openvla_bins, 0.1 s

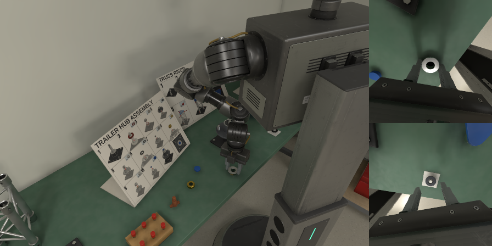R 456 -3 1292, 4 79 62, 36 -59 72, 50. L 210 198 1124, 4 78 62, 84 31 -44, 42. Base. Camera 885, -4 -78 -62

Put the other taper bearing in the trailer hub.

128 128 128 128 128 128 117 128 124 126 128 127 127 78 128 128 128
